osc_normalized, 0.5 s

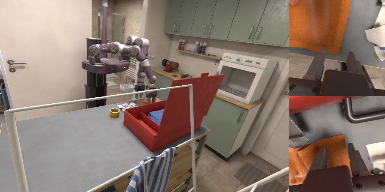R 525 33 901, 9 5 -99, -34 -94 -8, 45. L 356 80 898, 0 0 -100, -35 -94 0, 45. Base. Camera 1044 -1060 1462, -44 81 -38, 84 52 13

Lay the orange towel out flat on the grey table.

[-0.016, -0.025, -0.116, -0.014, 0.000, 0.000, 0.03, -0.021, 0.000, -0.110, -0.003, 0.015, 0.000, 0.04, 0.000, 0.000, 0.000]
